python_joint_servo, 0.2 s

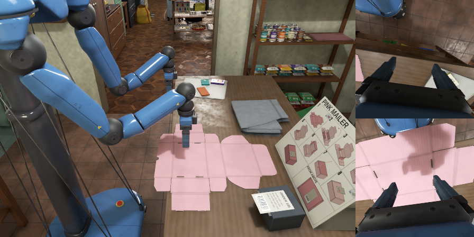R joints -31 23 88 0 -110 31, 497 32 893, 0 0 -100, 0 100 0, 94. L joints 38 11 105 0 -115 -38, 401 465 892, 0 0 -100, 0 100 0, 94. Torso joints 698. Base. Camera 504 -820 1571, -4 83 -56, 100 3 -2
right.servo_j([-0.537, 0.396, 1.527, 0.000, -1.923, 0.537])
right.gripper.move(0.094)
left.servo_j([0.662, 0.185, 1.829, 0.000, -2.010, -0.662])
left.gripper.move(0.094)
torso.move(0.698)
base.move(0.000, 0.000, 0.000)

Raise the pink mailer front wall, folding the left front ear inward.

right.servo_j([-0.536, 0.398, 1.537, 0.000, -1.935, 0.537])
left.servo_j([0.662, 0.187, 1.837, -0.001, -2.021, -0.662])
torso.move(0.684)
base.move(0.000, 0.000, 0.001)
